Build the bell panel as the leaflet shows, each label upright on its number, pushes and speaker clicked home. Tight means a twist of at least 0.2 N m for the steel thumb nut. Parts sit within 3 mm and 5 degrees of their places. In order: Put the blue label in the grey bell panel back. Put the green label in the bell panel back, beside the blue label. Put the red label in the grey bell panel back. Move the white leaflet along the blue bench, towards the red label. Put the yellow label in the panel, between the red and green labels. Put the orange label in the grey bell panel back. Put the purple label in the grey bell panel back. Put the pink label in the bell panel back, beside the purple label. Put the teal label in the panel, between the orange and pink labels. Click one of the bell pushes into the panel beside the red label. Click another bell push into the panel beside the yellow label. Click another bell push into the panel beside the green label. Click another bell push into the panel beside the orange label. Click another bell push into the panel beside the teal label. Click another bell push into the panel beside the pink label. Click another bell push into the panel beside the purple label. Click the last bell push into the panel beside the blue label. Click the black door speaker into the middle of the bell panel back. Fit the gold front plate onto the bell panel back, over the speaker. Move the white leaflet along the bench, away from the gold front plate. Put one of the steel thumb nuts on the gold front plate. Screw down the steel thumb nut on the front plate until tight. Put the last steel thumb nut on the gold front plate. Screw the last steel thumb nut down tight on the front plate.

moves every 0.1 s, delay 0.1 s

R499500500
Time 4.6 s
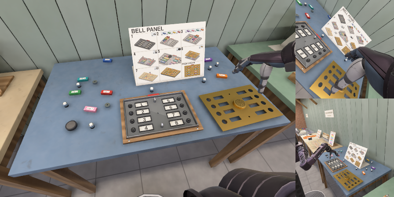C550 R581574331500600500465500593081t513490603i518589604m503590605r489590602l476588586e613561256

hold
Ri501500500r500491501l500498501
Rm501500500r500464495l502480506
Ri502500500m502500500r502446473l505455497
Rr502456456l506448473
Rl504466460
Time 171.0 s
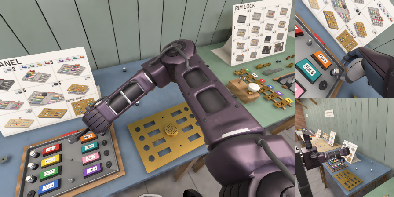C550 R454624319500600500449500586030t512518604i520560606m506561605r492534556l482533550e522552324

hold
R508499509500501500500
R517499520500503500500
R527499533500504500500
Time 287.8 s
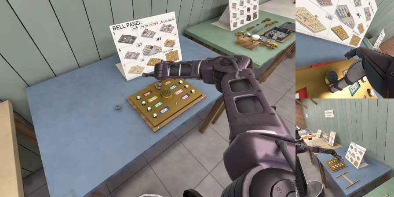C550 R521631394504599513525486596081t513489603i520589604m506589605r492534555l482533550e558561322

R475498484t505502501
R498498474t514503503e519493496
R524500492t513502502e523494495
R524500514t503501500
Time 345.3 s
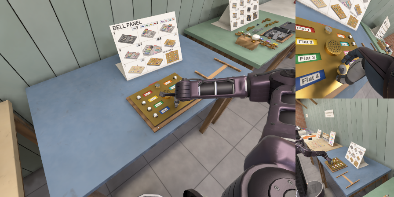C550 R537631356500600500526500597037t512514604i519563606m505565605r492534551l482533547e588560306

R499498499t500495500i500506499m500505500l500500501
R499490499t500488500i500513499m500512500r500500502l500500501
R500480500i500512500r500500502
R507474505
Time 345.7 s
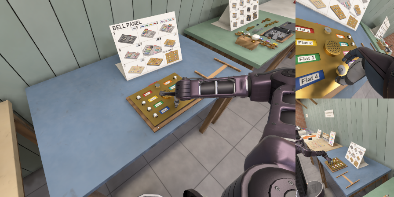C550 R537629356500600500526500597051t512508604i520571605m505572605r492534553l482534548e588559306

R515471511r500500502l501499501
R525467518
R530462522
R528464520
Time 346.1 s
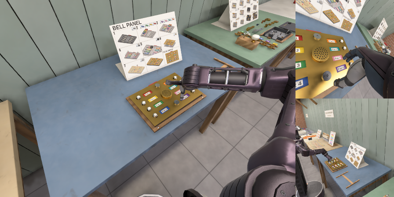C550 R544617361500600500526500597060t512503604i520576605m505576605r492534555l482533550e592556303

R521472515
R511484508500500500500
hold
hold
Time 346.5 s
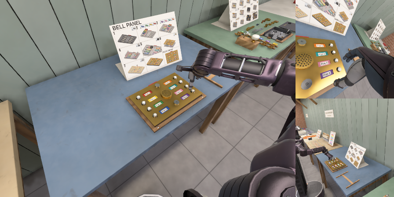C550 R551608367500600500526500597061t512503604i520576605m505576605r492534556l482533550e595553299

hold
hold
hold
hold
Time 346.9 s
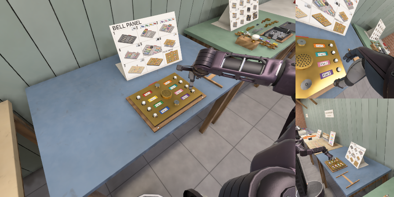C550 R551608367500600500526500597061t512503604i520576605m505576605r492534556l482533550e596553299

hold
hold
hold
hold
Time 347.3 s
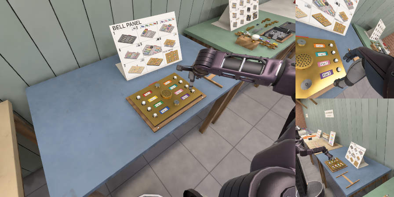C550 R551608367500600500526500597061t512503604i520576605m505576605r492534556l482533550e596553299

done
